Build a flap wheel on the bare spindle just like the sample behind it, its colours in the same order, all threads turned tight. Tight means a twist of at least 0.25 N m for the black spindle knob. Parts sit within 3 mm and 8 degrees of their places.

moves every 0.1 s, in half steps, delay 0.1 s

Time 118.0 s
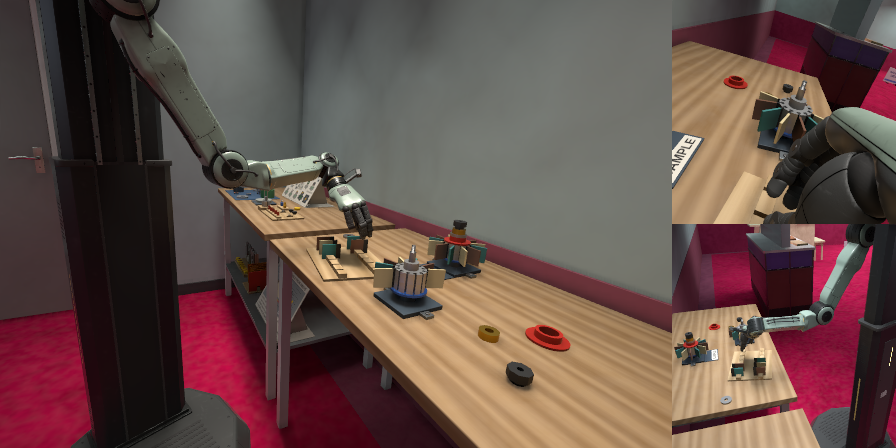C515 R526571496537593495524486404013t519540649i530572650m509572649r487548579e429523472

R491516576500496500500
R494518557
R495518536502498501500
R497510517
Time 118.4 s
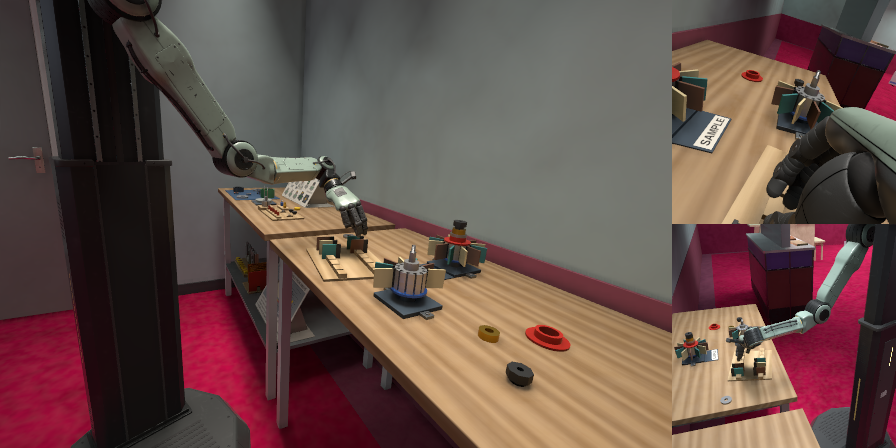C515 R525575511537593496526485405013t519540649i530572650m509572649r487548579e432517481

hold
hold
hold
R501520498
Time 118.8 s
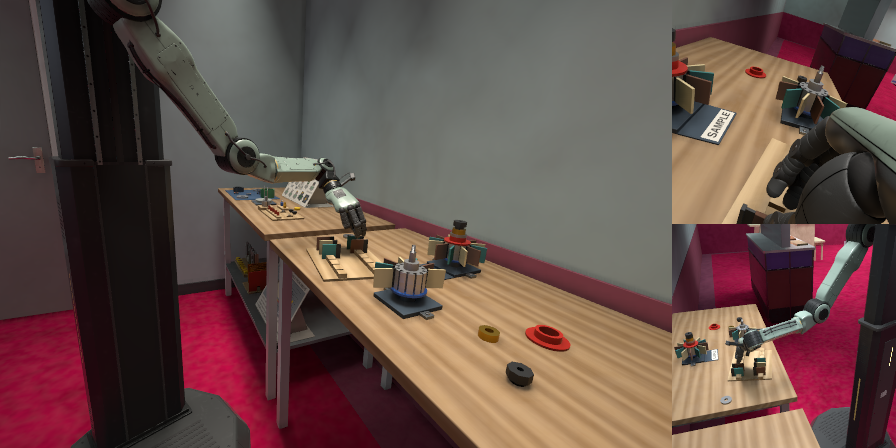C515 R524576512537593497526486405013t519540649i530572650m509572649r487548579e432517481

R501536498
R498536499
R498528499
R500514500
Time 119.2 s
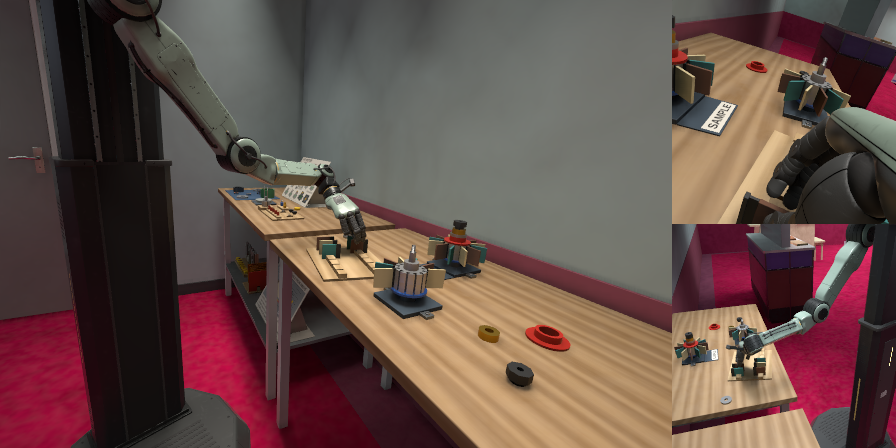C515 R524583512536593496526486405013t519540649i530572650m509572649r487548579e433516482

R500502500
hold
hold
Rt500503500i500498500m500499501
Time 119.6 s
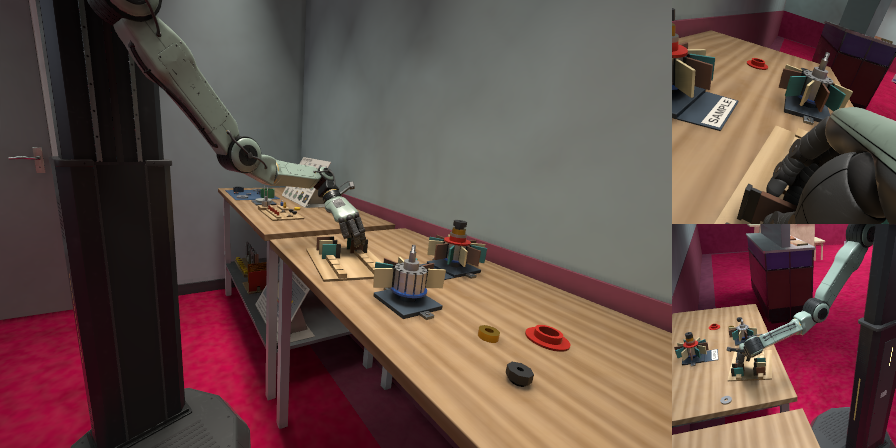C515 R524584512536593497526486405013t519540649i530572650m509572649r487548579e433516482

Rt500506500i500495500m500496501
Rt500506500i500495500m500495500
Rt500506500i500494500m500494500
Rt500506500i500494500m500494500
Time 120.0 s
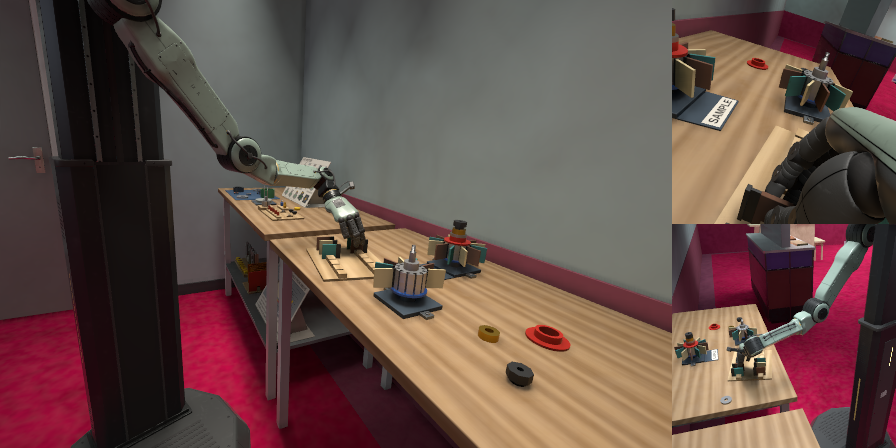C515 R524584512536593497526486405003t519545649i531568650m509568650r487548579e433516482

Rt500500499i500499499m500497499
Rt501508497i499497498m499497498
Rt502514495i499495498m499495497r500500497
Rt502518494i498492498m499494497r500500496
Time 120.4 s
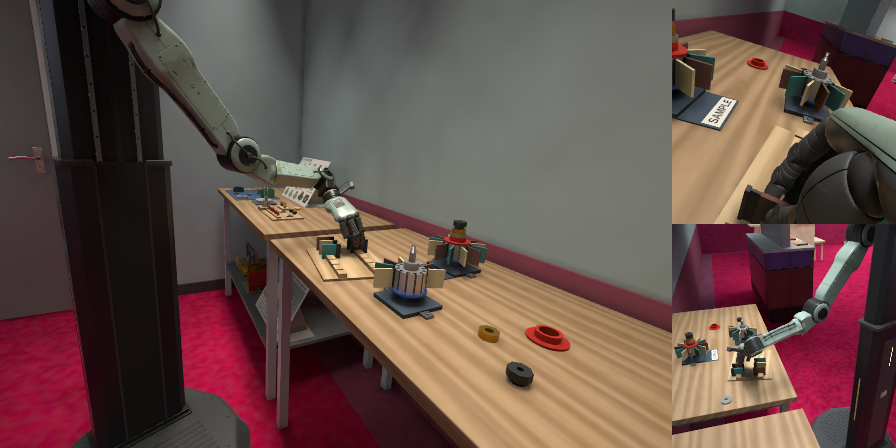C515 R524584512536593497526486405001t519546649i531567650m508566650r487548579e433516482

R500498500i498492497
R502492501m499493496r500500497
R501478498i499492497r500500497
R501462494r500500497
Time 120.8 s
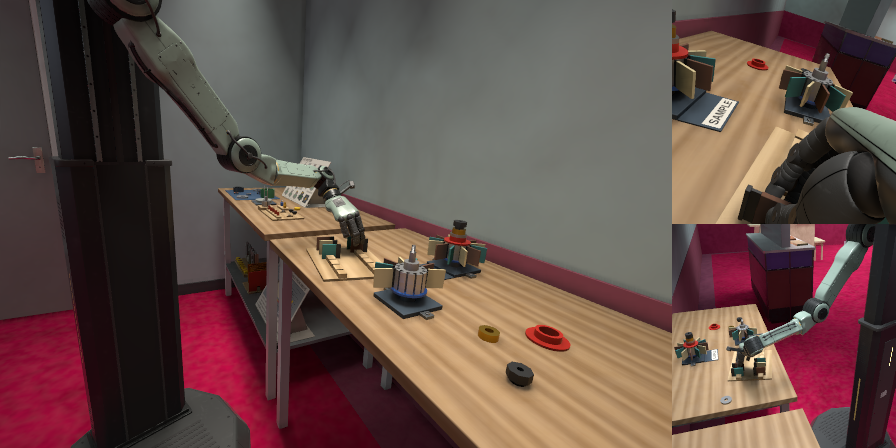C515 R525581512536593497527486405000t519547649i530566650m508566650r487548574e433516481

R504460470500496500500r500501497
R507466441500494500500r500501497
R509470419500492500500
R513472408500490500500m500493497r500501497
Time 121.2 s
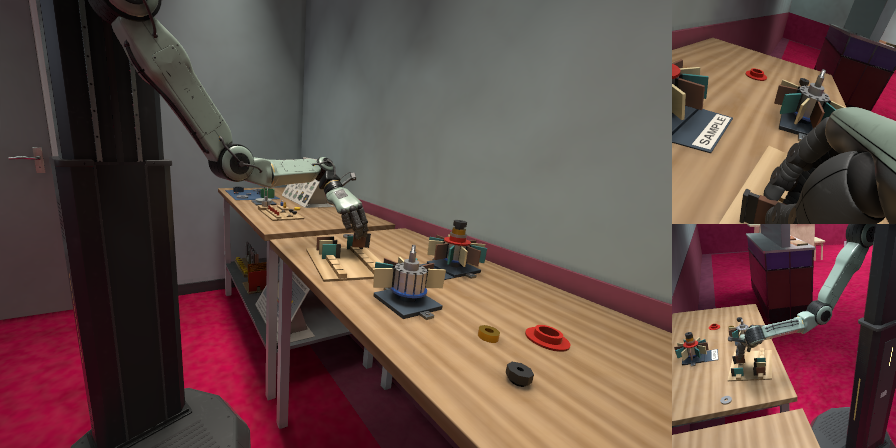C515 R526573501536593499531487406000t519547649i531566650m508566650r487549570e428523471

R515474402500490500500
R513476401501490498500
R512478402501490498500r499502499
R513478401500490500500
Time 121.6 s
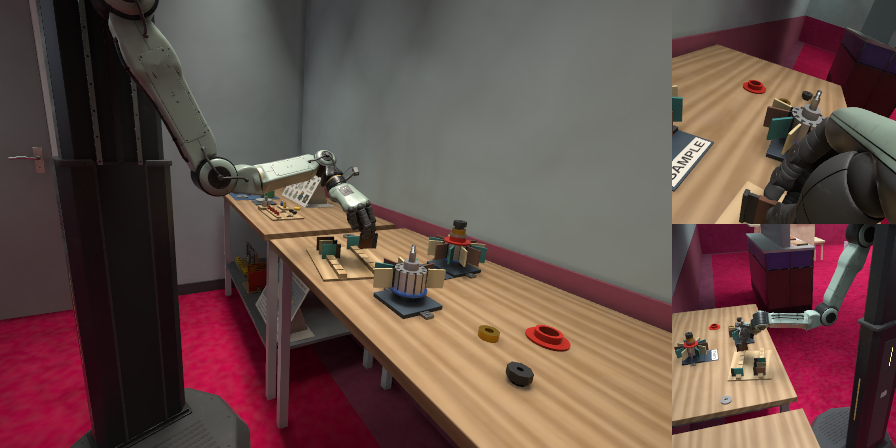C515 R529567479536593503539488409000t519547649i531566650m508566650r486551568e421530457

R513476401500490500500
R513476401500490500500
R512476402500490500500
R514476403500490500500
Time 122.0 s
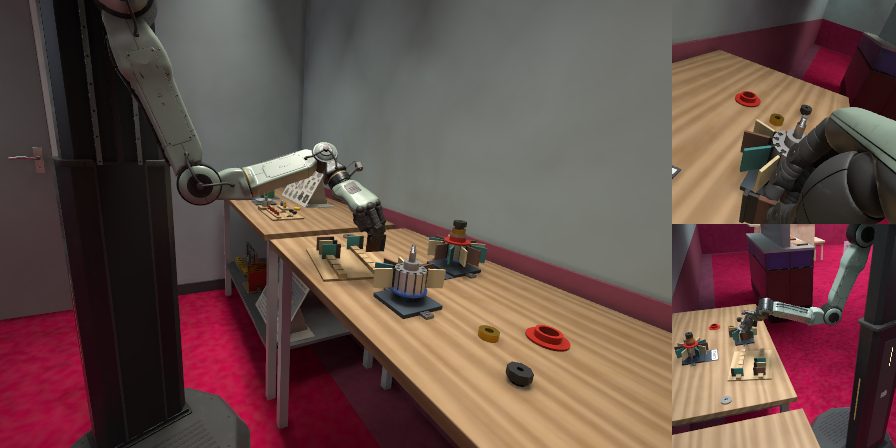C515 R532562457535594507547489412000t519547649i531566650m508566650r486552567e417534447

R515476402500490500500
R512476402501492498500
R512482407501492498500
R513486412498490499500
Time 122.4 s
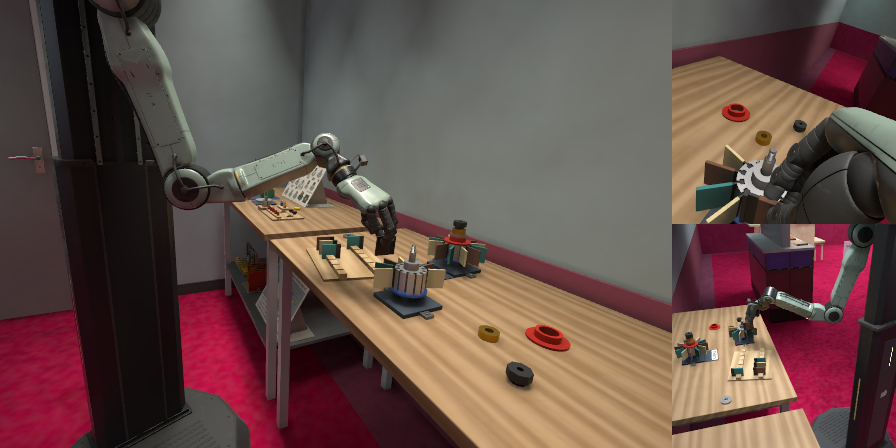C515 R535557435534593511553491416000t519547649i531566650m508566650r486552567e415535440

R511494420498492499500
R509508431500494500500
R505518452500496500500
R503520476
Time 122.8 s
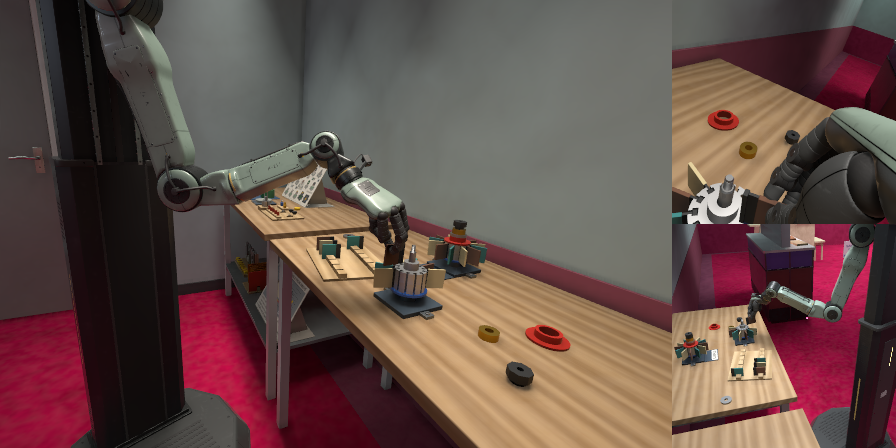C515 R537558420533594513558491419000t519547649i531566650m508566650r486552567e415535436

R500514493
R500506500
hold
hold
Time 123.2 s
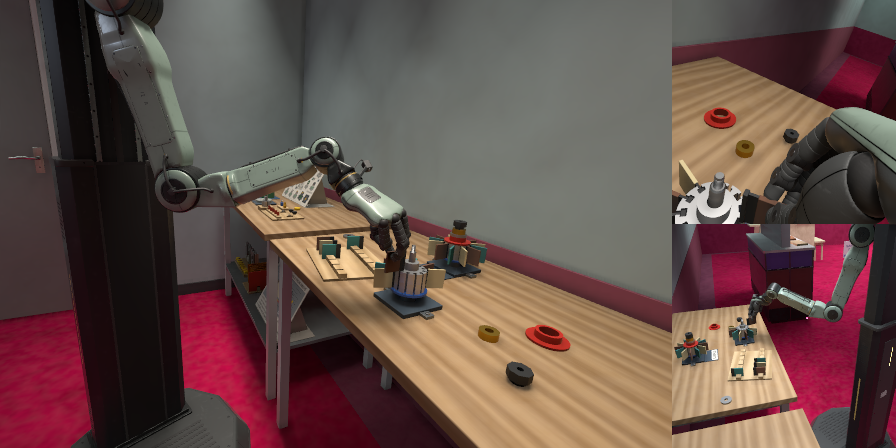C515 R537560419533594512558490419000t519547649i531566650m508566650r486552567e415535435

hold
R497500501505502496500
R496502502511506493500
R496504500510506495500
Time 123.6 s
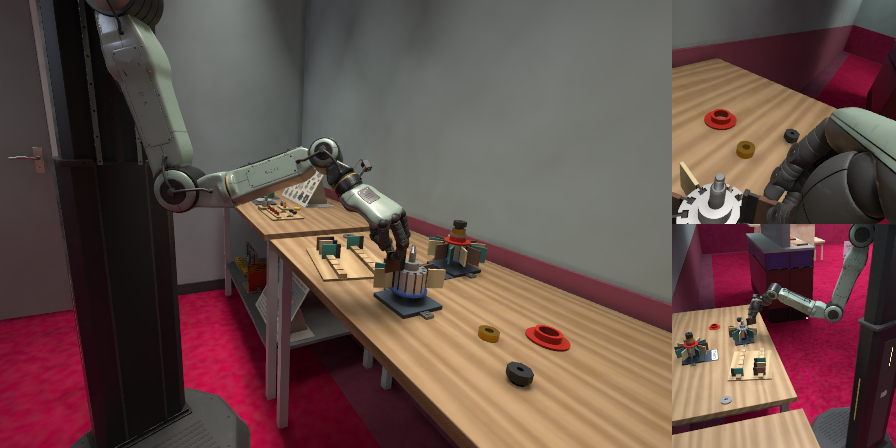C515 R537560420537592516555493417000t519547649i531566650m508566650r486552567e414535435

R498508499
R500510500
R500510500
R500510500
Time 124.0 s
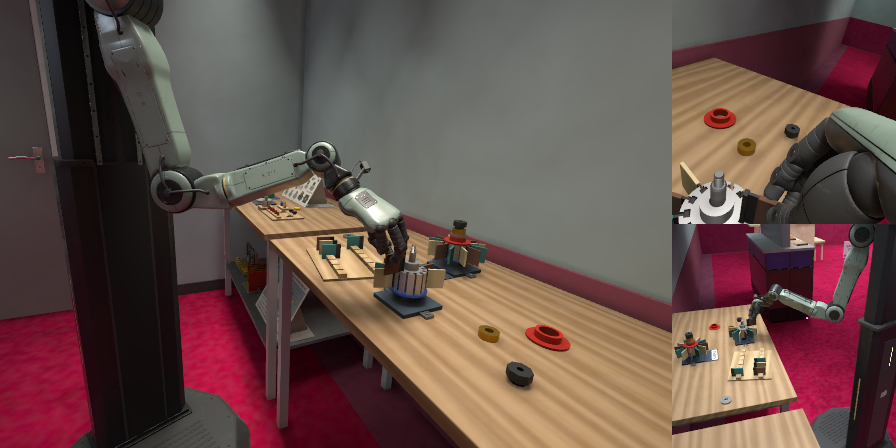C515 R537562420537591517555493417000t519547649i531566650m508566650r486552567e413535435

R500510500
hold
R500502500
hold
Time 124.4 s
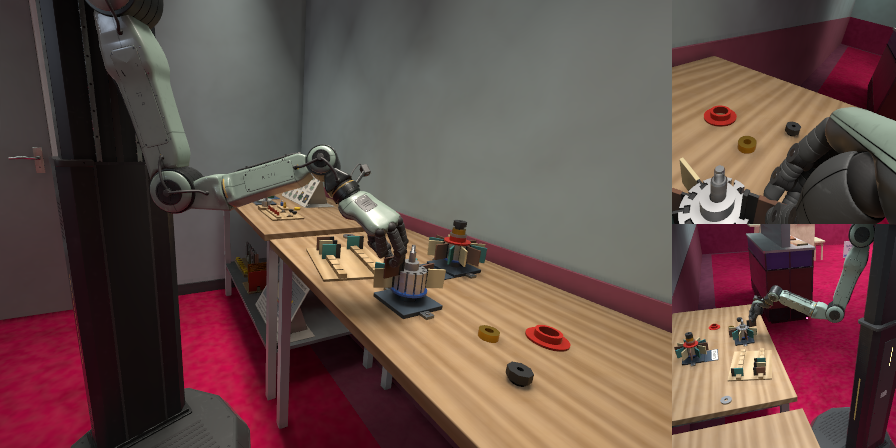C515 R537564420537591517555493417000t519547649i531566650m508566650r486552567e412535435

hold
R498518499
R498536499
R500542500
R500540500501502498500
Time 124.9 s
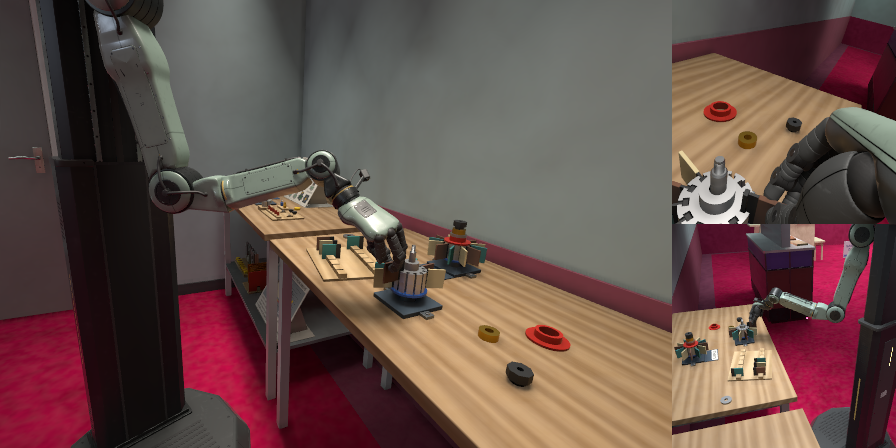C515 R537569420537591517555493417000t519547649i531566650m508566650r486552567e411536435

R498528503501506498500
R495514509500512500500t501516494i498491496m499494497
R492504514500522500500
R491502518500530500500
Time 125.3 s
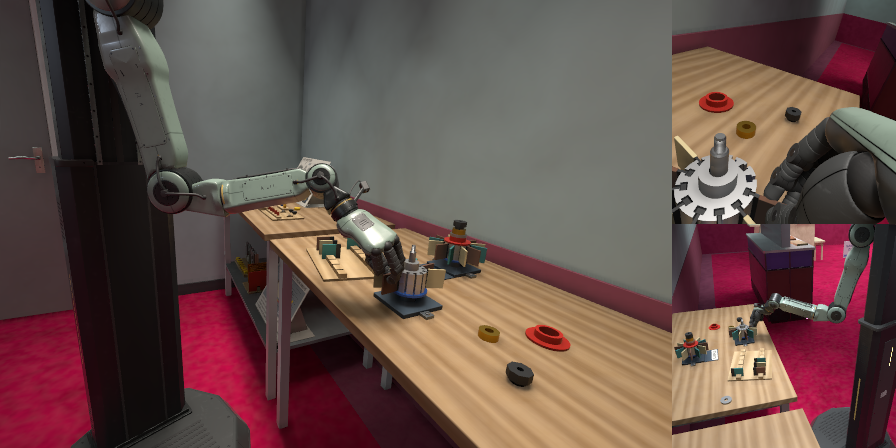C515 R536574421539591515549493413000t519547649i531566650m508566650r486552567e411536436

R492500521500534500500
R493500524500534500500
R495500525499534502500
R496500523501534503500
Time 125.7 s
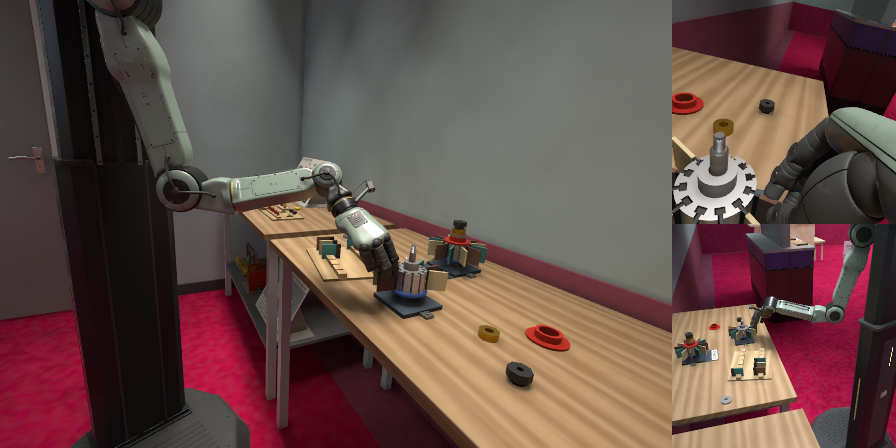C515 R535574425542591504524493403000t519547648i531566650m508566650r486552567e416534440

R497498521502532501500
R498498520500528500500
R499500509499508502500
R501500498499488502500
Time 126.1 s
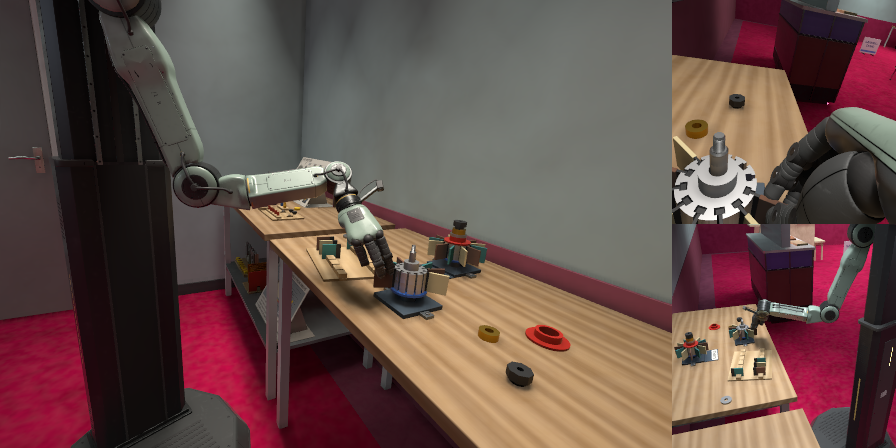C515 R534574429542591495503493400000t519547648i531566650m508566650r486552567e421533443

R500498493502482501500
R499498495502484501500
R499500497
hold
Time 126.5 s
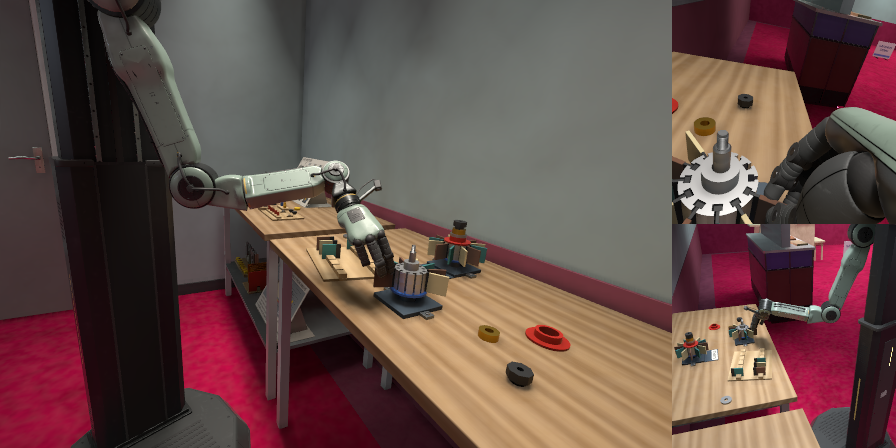C515 R534574428541591500514494401000t519547649i531566650m508566650r486552567e418534441

hold
hold
Rt500512497i498493498m500495498
Rt500504499i499498499m500498499
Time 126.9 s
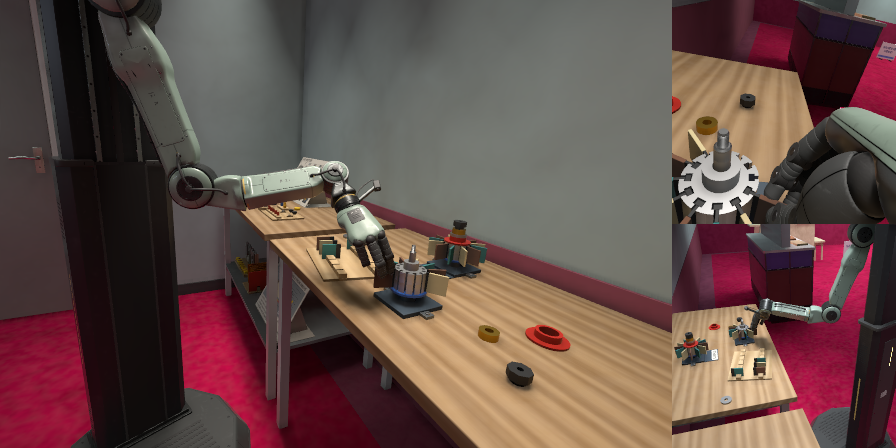C515 R534574428541591500514494401000t519547649i531566650m508566650r486552567e418534441

Rt500500499i500501500m500501500
Rt500500499
Rt500499500i500501500m500501500
Rm500501500
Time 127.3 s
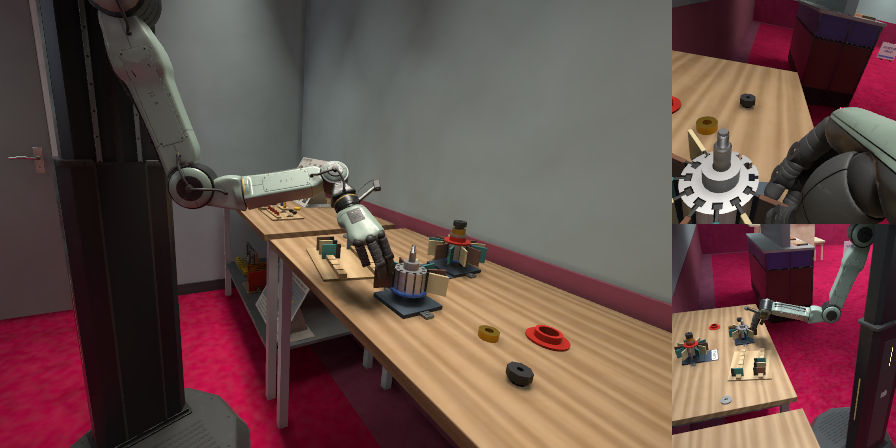C515 R534574428541591500514494401003t519545648i531568650m508568650r486552567e418534441

Rt500497500i500503500m500503500
Rt500495500i500505500m500505500r500498503
Ri500504500m500504500r501497507
Rr501497508
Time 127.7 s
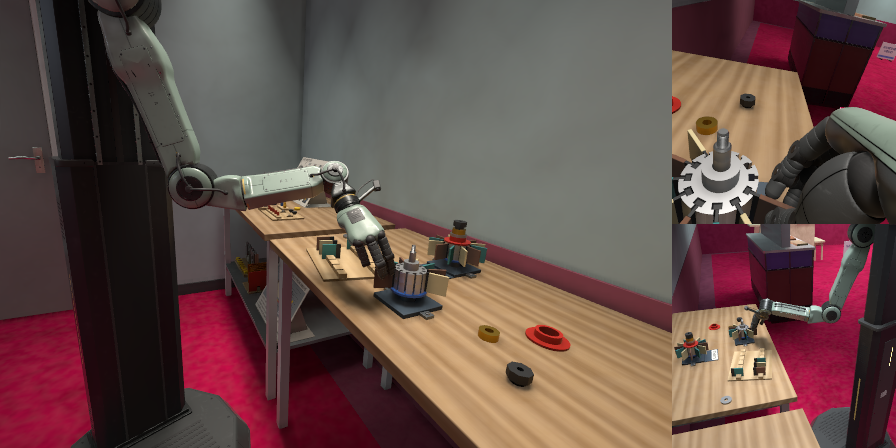C515 R534574428541591500514494401013t519540649i531572650m508572650r486550571e418534441

R500496500r500499507
R500480500r500500505
R498460503
R490450520498498499500r500500502
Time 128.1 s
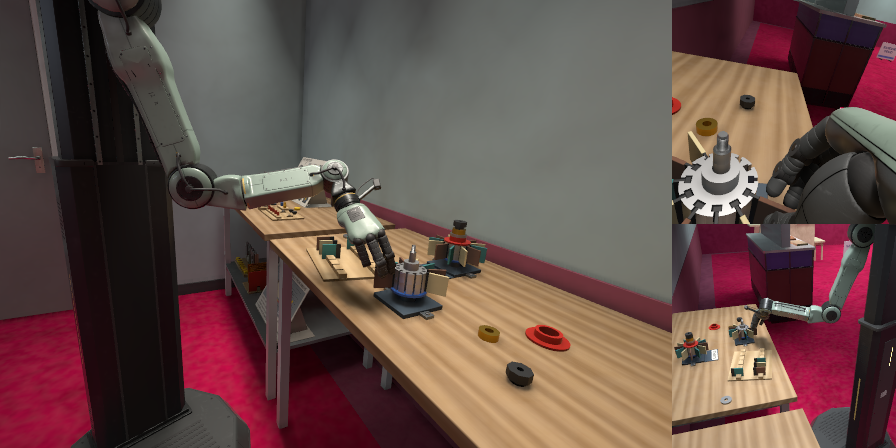C515 R534571428541591500514494401014t519540649i531573650m508573650r486549578e419534442

R480452542
R467472567497496501500
R459496585497494501500
R455512590497494501500
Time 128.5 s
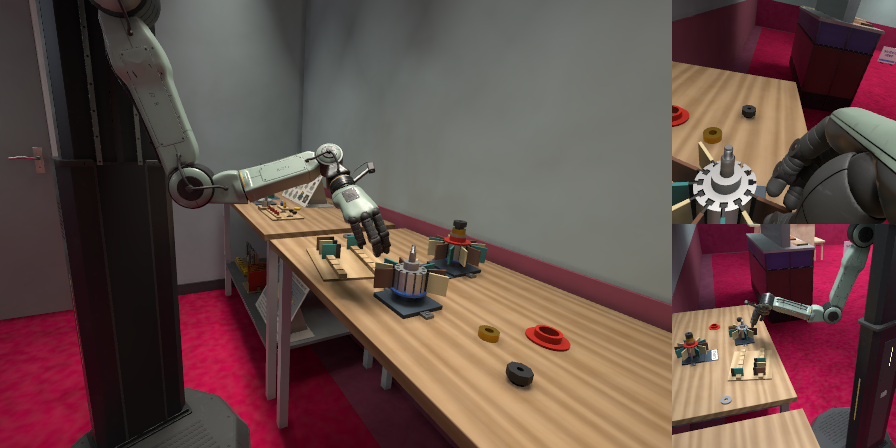C515 R528563439542591500517492402014t519540649i531573650m508573650r486549579e415534445

R455516590497496501500
R455518590498496499500
R454520589498494499500
R453520591499494502500
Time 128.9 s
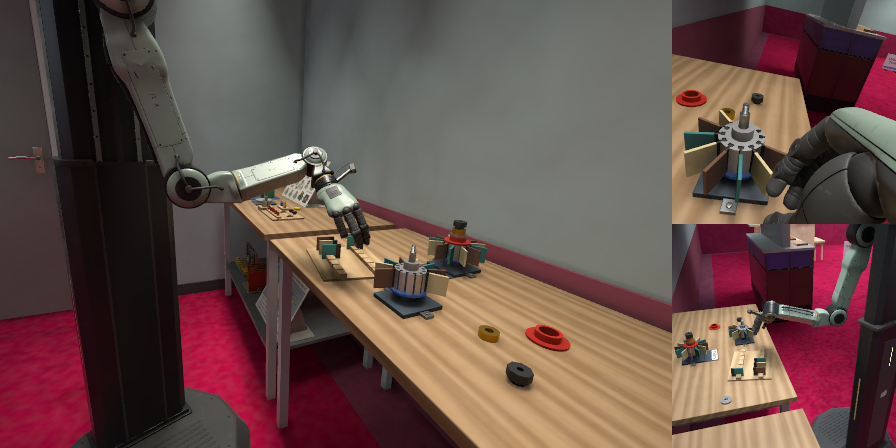C515 R518566459543590499520489403014t519540649i531573650m508573650r486549579e410535448

R454520592499494502500
R455518590497494501500
R456520588497494501500
R461522581
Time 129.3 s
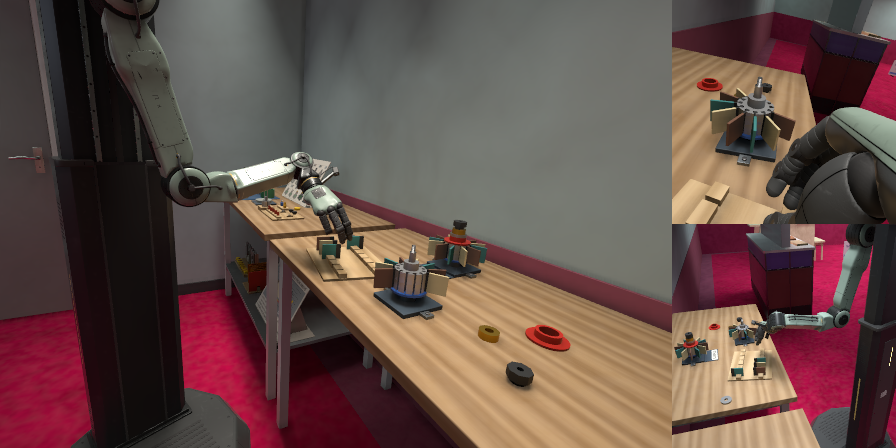C515 R508570479543590498524487404014t519540649i531573650m508573650r486549579e408535453

R464522572499496502500
R474522555
R482522534
R491516515502498501500
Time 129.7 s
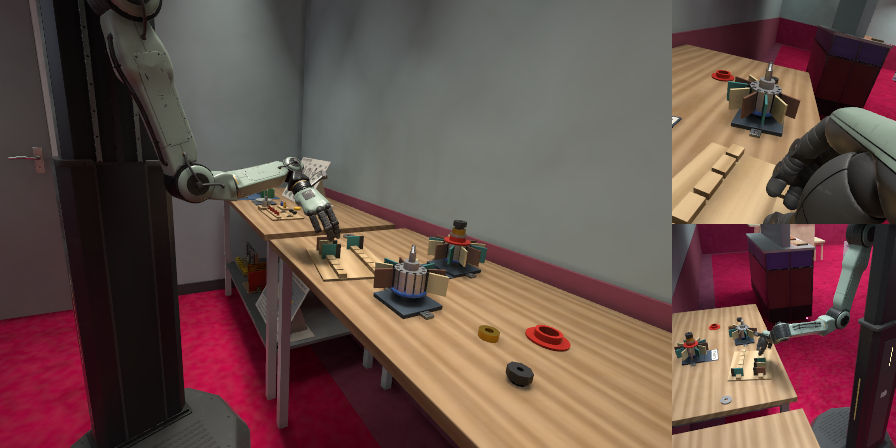C515 R501575493543590498526485404014t519540649i531573650m508573650r486549579e408534458

hold
R500500500
hold
R500502500
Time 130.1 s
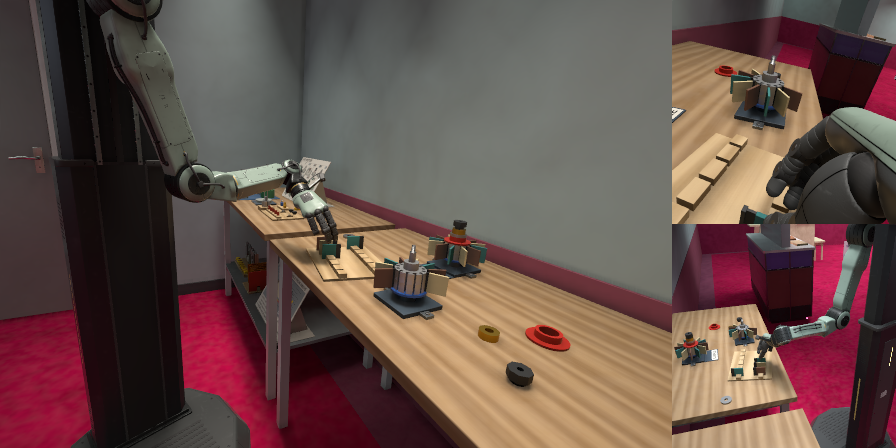C515 R501576494543590499526486405014t519540649i531573650m508573650r486549579e408534458

R500518500
R501534498
R501534498
R500526500
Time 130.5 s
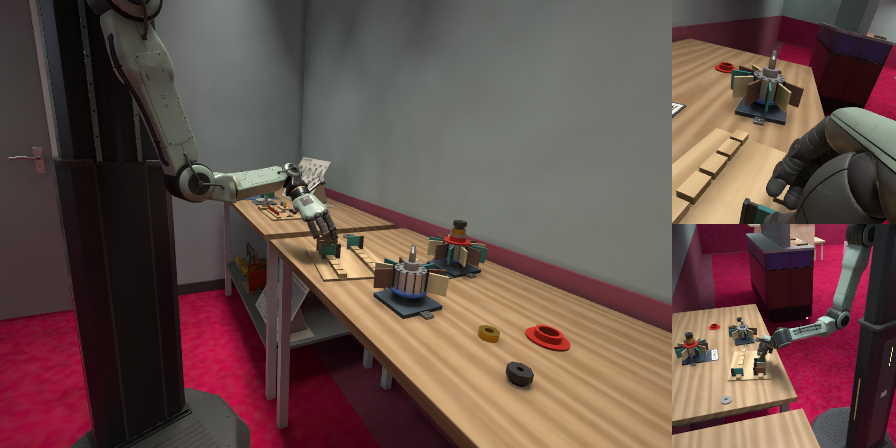C515 R501581494543590499526486405014t519540649i531573650m508573650r486549579e408534458

R498514499
R500504500
hold
R500500500
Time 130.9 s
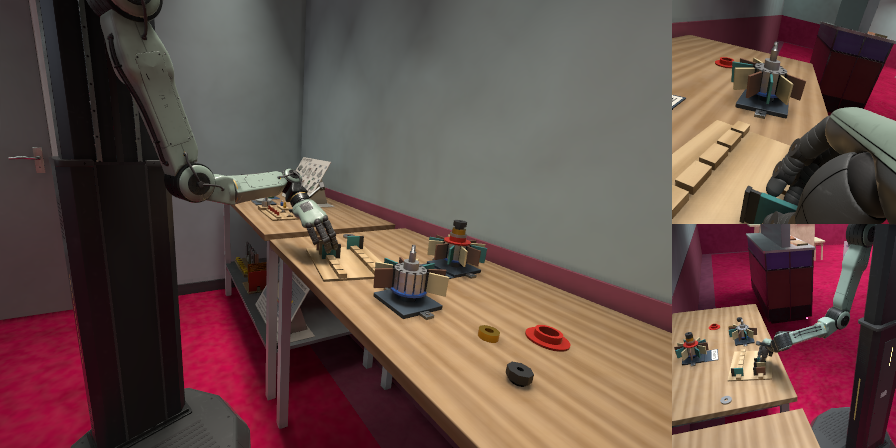C515 R501584494543590499526486405014t519540649i531573650m508573650r486549579e408534458

Rt500502500i500498500m500498500
Rt500506500i500495500m500495500
Ri500495500
Rt500505500i500494500m500495500
Rt500505500i500494500m500495500
